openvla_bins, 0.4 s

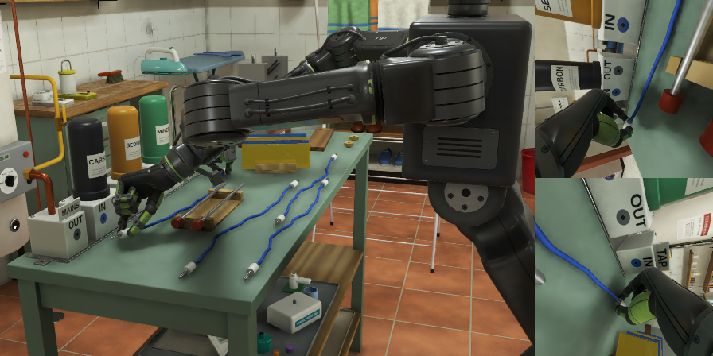R -122 -21 1634, 17 62 76, -96 -7 27, 2, tips 13 33 124, 16 56 126, 6 44 68, -10 40 60, -21 40 54. L -271 98 1169, -35 88 -32, 85 15 -51, 3, tips 15 -33 124, 16 -57 126, 6 -45 63, -10 -43 56, -22 -42 51. Base. Camera 474, -1 -96 -29

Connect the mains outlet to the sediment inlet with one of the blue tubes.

128 125 127 131 127 126 0 128 129 127 128 128 127 128 128 126 128 128 127 128 129 126 128 125 127 126 129 130 0 128 128 128 128 128 128 128 128 128 128 128 128 128 128 128 128 128 128
